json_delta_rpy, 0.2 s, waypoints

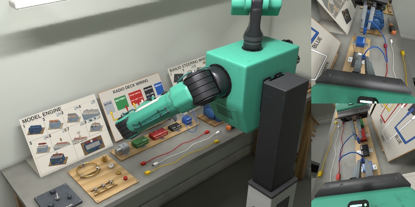R 597 -177 115, 0 76 -65, 100 1 1, 12. L 587 -46 100, 2 -75 -66, -100 -2 -1, 12. Base. Camera -846 1154 1202, 70 -53 -48, -61 -79 -3

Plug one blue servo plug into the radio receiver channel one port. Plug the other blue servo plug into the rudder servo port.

{"right": {"position": {"x": 17.1, "y": 0.0, "z": -13.9}, "rotation": {"roll": -0.3, "pitch": 0.0, "yaw": -0.1}, "grip": 0.00}, "left": {"position": {"x": 25.8, "y": 0.2, "z": -16.1}, "rotation": {"roll": 0.1, "pitch": -0.3, "yaw": 0.1}, "grip": 0.00}, "base": {"forward": 0.1, "left": 0.1, "turn_left": 0.0}}
